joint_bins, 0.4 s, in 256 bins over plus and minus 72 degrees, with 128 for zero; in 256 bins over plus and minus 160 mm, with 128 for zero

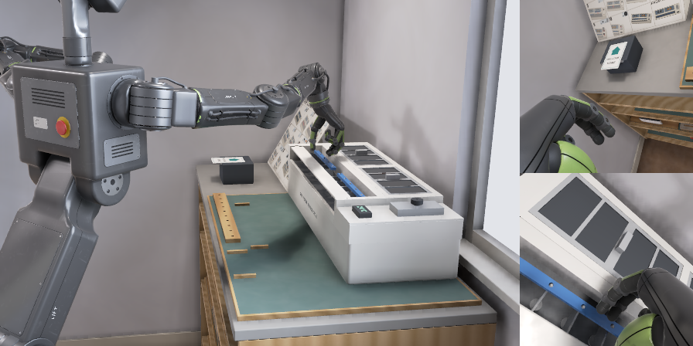R joints 82 18 -58 37 45 -91 57, 671 -271 207, -22 21 -95, 67 -68 -30, 37, tips 15 21 125, 24 73 125, 7 73 125, -10 40 66, -21 39 59. L joints 124 71 -119 136 65 -69 70, 410 251 249, 1 0 -100, -100 1 -1, 47, tips 15 -16 125, 24 -78 126, 6 -78 126, -10 -40 66, -21 -39 59. Torso joints 451. Base. Camera -948 -1238 639, 78 57 -26, 59 -80 1

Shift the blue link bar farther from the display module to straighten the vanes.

124 129 128 132 127 129 131 98 128 128 128 128 128 128 128 128 128 128 128 128 128 128 128 128 128 128 128 128 128 128 126 128 128 128 128 128 128 128 128 128 128 128 128 128 128 128 128 128 128 128
